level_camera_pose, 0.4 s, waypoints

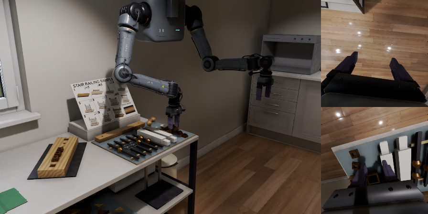R 82 601 1550, 0 100 0, -72 0 -69, 44. L 614 422 1568, 0 100 0, 74 0 67, 94. Camera 698, 0 30 95, 100 0 0
R521650637500600500428500431044 L654605642500600500574500567094

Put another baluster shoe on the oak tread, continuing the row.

R539654645500600500433500426044
